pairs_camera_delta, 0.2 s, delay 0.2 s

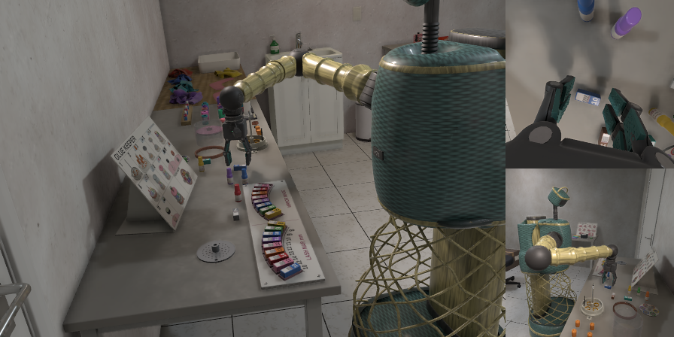R -52 -33 1681, 10 92 37, -98 3 17, 61. Base. Camera 1449, -9 -92 -38

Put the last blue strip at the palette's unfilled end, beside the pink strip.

position x=+2 y=+18 z=+7 rotation rx=+0.0 ry=+0.5 rz=+0.2
